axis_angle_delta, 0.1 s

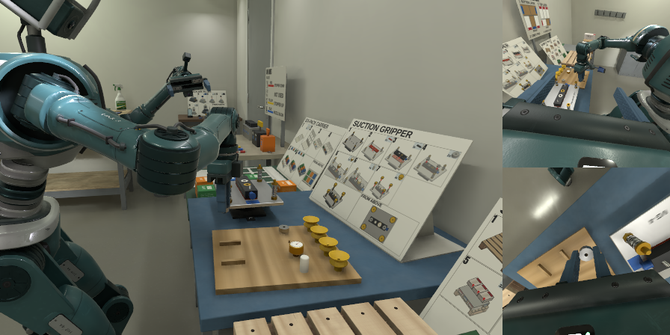R 396 -248 85, -1 0 -100, 63 78 -1, 25. L 434 125 351, -15 -96 -22, -97 18 -14, 110. Base. Camera 106 -963 386, 44 86 -26, 89 -45 1

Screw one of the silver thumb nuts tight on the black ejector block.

right position: 1.1 1.5 4.2; rotation: 0.04 0.07 1.00 6.0; gripper: 1.9
left position: 0.0 0.0 0.0
base: 0.0 0.0 0.0
